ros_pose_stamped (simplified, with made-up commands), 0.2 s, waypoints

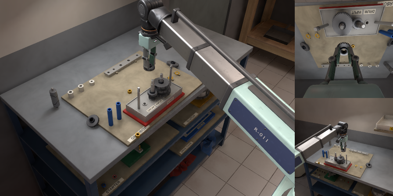R 763 -171 172, 0 0 -100, -2 100 0, 22. Base. Camera 125 540 826, 50 -56 -66, -73 -68 1
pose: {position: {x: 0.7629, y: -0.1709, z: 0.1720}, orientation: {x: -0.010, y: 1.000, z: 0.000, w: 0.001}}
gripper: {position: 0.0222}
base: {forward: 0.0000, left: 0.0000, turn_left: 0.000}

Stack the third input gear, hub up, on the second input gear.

pose: {position: {x: 0.7146, y: -0.1320, z: 0.1940}, orientation: {x: -0.010, y: 1.000, z: 0.002, w: 0.000}}
gripper: {position: 0.0115}
base: {forward: -0.0002, left: 0.0000, turn_left: 0.000}
